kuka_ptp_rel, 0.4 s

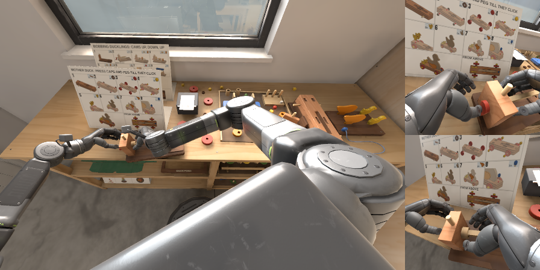R joints 62 19 -93 103 11 -68 142, 472 86 74, 22 67 -71, 90 -42 -11, 39, tips 15 20 125, 21 74 126, 4 73 126, -12 70 121, -28 72 110. L joints 43 44 -52 78 106 -44 -1, 523 153 63, -23 -70 -67, -95 31 0, 40, tips 15 -20 124, 21 -75 125, 4 -75 125, -12 -75 122, -27 -77 110. Torso joints 324. Base. Head -27 55. Camera 66 -31 603, 49 -26 -83, -46 -89 1

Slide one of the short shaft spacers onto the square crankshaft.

R: PTP_REL {A1 8.88, A2 4.77, A3 2.09, A4 11.60, A5 14.39, A6 -12.42, A7 -5.11}
R: GRIP(41.4)
R: SET_thumb({thumb_x -0.1, thumb_y -1.4, thumb_z 0.0})
R: SET_index({index_x 0.0, index_y 1.5, index_z 0.0})
R: SET_middle({middle_x 0.0, middle_y 1.9, middle_z 0.0})
R: SET_ring({ring_x 0.0, ring_y 3.1, ring_z 0.0})
R: SET_little({little_x 0.0, little_y 2.9, little_z 0.0})
L: PTP_REL {A1 0.06, A2 0.10, A3 0.01, A4 0.16, A5 -0.02, A6 -0.02, A7 0.14}
L: GRIP(41.0)
L: SET_thumb({thumb_x -0.3, thumb_y 1.2, thumb_z 0.0})
SET_torso({t1 -0.9})
